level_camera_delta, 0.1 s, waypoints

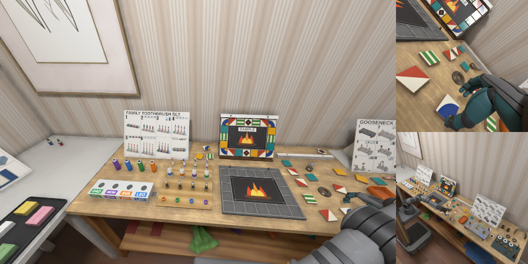R 650 572 280, 0 100 2, -1 -2 100, 53, tips 13 7 105, 18 72 106, 3 72 105. Base. Camera 616, 0 55 83, 100 0 0

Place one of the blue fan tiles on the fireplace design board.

R500502500500499500501t500500500i500500500m500501500 B500500500
